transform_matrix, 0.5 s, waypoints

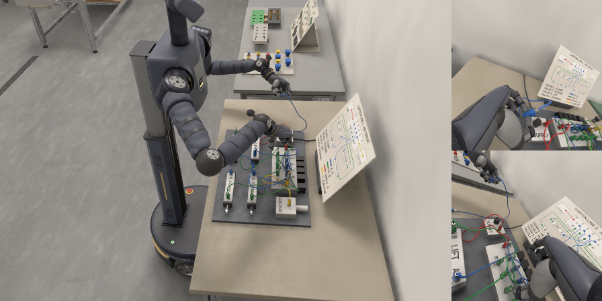R 475 -105 169, 3 9 -100, 72 69 9, 47, tips 15 5 123, 15 89 124, 7 44 74, -10 41 66, -22 39 60. L 463 247 173, 12 -89 -43, -96 -21 18, 2, tips 18 -34 106, 18 -57 108, 6 -45 63, -10 -42 56, -22 -42 51. Base. Camera 508 -1379 1250, -16 73 -66, 98 17 -4
right matrix: -0.690 0.723 0.033 0.475 0.722 0.686 0.093 -0.105 0.044 0.088 -0.995 0.169; gripper: 0.047; thumb: 0.015 0.005 0.123; index: 0.015 0.089 0.124; middle: 0.007 0.044 0.074; ring: -0.010 0.041 0.066; little: -0.022 0.039 0.060
left matrix: 0.252 -0.960 0.120 0.463 -0.391 -0.214 -0.895 0.247 0.885 0.178 -0.430 0.173; gripper: 0.002; thumb: 0.018 -0.034 0.106; index: 0.018 -0.057 0.108; middle: 0.006 -0.045 0.063; ring: -0.010 -0.042 0.056; little: -0.022 -0.042 0.051
base: 0.000 0.000 0.000

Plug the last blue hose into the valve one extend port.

right matrix: -0.640 0.768 -0.012 0.480 0.741 0.621 0.255 0.013 0.203 0.154 -0.967 0.203; gripper: 0.024; thumb: 0.016 0.020 0.106; index: 0.017 0.070 0.108; middle: 0.007 0.044 0.075; little: -0.021 0.039 0.059
left matrix: 0.046 -0.995 0.086 0.485 -0.299 -0.095 -0.950 0.220 0.953 0.018 -0.302 0.200; gripper: 0.000; thumb: 0.019 -0.041 0.102; index: 0.020 -0.049 0.104; little: -0.021 -0.041 0.052
